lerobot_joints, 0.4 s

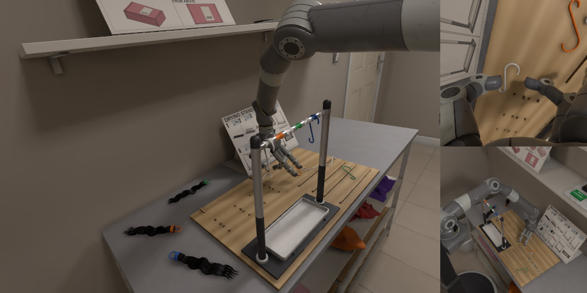R joints 4 81 -39 72 42 56 108, 617 -297 57, -3 0 -100, -100 2 3, 37, tips 0 -31 158, 30 125 157, 0 29 160, -30 121 160. Torso joints 990. Base. Camera 314 541 588, 49 -76 -42, -86 -49 -12
{"j1.pos": 4.4, "j2.pos": 80.8, "j3.pos": -38.9, "j4.pos": 72.5, "j5.pos": 41.5, "j6.pos": 55.7, "j7.pos": 108.2, "grip.pos": 24, "thumb_x.pos": 0.0, "thumb_y.pos": -31.4, "thumb_z.pos": 157.9, "index_x.pos": 30.3, "index_y.pos": 124.5, "index_z.pos": 156.9, "middle_x.pos": 0.0, "middle_y.pos": 28.5, "middle_z.pos": 159.9, "ring_x.pos": -30.3, "ring_y.pos": 121.1, "ring_z.pos": 160.2, "t1.pos": 989.8, "forward.pos": 0.0, "left.pos": 0.0, "turn_left.pos": 0.0}

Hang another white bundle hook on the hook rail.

{"j1.pos": 5.6, "j2.pos": 84.6, "j3.pos": -37.5, "j4.pos": 69.4, "j5.pos": 43.6, "j6.pos": 53.1, "j7.pos": 108.6, "grip.pos": 24, "thumb_x.pos": 0.0, "thumb_y.pos": -31.3, "thumb_z.pos": 158.1, "index_x.pos": 30.3, "index_y.pos": 124.2, "index_z.pos": 157.6, "middle_x.pos": 0.0, "middle_y.pos": 28.6, "middle_z.pos": 159.8, "ring_x.pos": -30.3, "ring_y.pos": 123.7, "ring_z.pos": 157.5, "t1.pos": 989.8, "forward.pos": -0.1, "left.pos": 0.0, "turn_left.pos": 0.0}
